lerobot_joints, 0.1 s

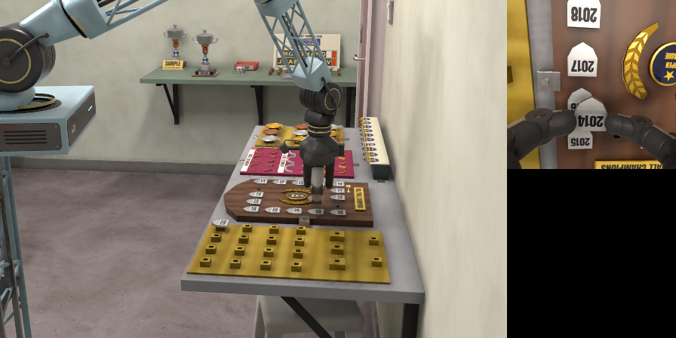R joints 0 58 21 94 -28 32 -44, 742 193 54, 0 6 -100, 19 98 6, 29, tips 0 -28 158, 30 103 172, 0 24 160, -30 103 173. Torso joints 588. Base. Camera 469 -1408 651, 6 95 -30, 100 -7 0
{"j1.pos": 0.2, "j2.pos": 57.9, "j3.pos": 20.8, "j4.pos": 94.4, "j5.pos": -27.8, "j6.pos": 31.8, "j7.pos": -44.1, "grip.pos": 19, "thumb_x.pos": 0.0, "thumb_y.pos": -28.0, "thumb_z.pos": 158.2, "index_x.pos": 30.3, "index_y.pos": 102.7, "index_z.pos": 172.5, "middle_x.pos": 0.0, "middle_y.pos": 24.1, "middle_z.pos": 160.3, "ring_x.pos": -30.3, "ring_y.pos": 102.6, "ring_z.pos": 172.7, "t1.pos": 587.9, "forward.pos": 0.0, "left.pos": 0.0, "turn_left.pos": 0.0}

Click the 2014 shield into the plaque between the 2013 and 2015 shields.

{"j1.pos": -0.8, "j2.pos": 61.2, "j3.pos": 21.6, "j4.pos": 87.3, "j5.pos": -27.2, "j6.pos": 35.0, "j7.pos": -45.0, "grip.pos": 9, "thumb_x.pos": 0.0, "thumb_y.pos": -24.6, "thumb_z.pos": 156.9, "index_x.pos": 30.3, "index_y.pos": 102.4, "index_z.pos": 172.7, "middle_x.pos": 0.0, "middle_y.pos": 19.4, "middle_z.pos": 158.7, "ring_x.pos": -30.3, "ring_y.pos": 102.3, "ring_z.pos": 172.9, "t1.pos": 588.0, "forward.pos": -0.1, "left.pos": 0.0, "turn_left.pos": 0.0}
